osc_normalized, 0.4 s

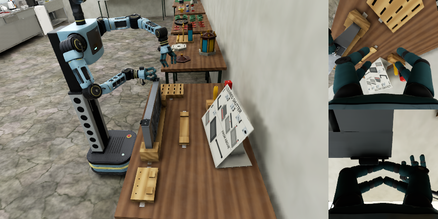R 526 -51 279, 100 0 0, 0 100 0, 0, tips 19 -6 109, 19 6 109, -19 7 109, -19 -7 109. L 605 59 301, 22 -22 -95, 71 70 0, 57, tips 18 36 131, 19 -37 131, -19 -36 131, -19 36 131. Base. Camera 728 -1314 892, -11 80 -59, 99 9 -8

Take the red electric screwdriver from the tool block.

[0.000, 0.000, 0.000, 0.000, 0.000, 0.000, 0.77, 0.000, -0.042, 0.001, 0.000, 0.041, 0.001, 0.000, 0.039, 0.002, 0.000, -0.039, 0.002, 0.000, 0.000, 0.000, 0.000, 0.000, 0.000, -0.02, 0.000, 0.000, 0.000, 0.000, 0.000, 0.000, 0.000, 0.000, 0.000, 0.000, 0.000, 0.000, 0.000, 0.000, 0.000]
